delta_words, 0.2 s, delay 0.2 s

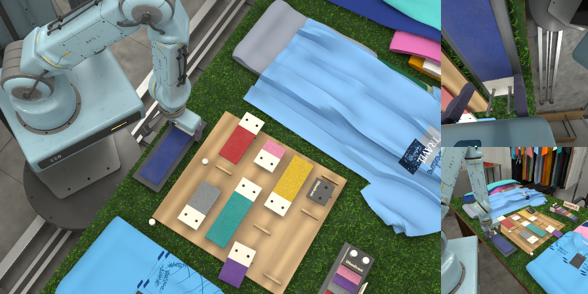R -91 1388 660, 0 100 0, -84 0 54, 72. Base. Camera 2179, 2 92 39, 100 -2 0

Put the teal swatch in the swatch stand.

R right 15 up 61 near 21 tipaway 0 open 1
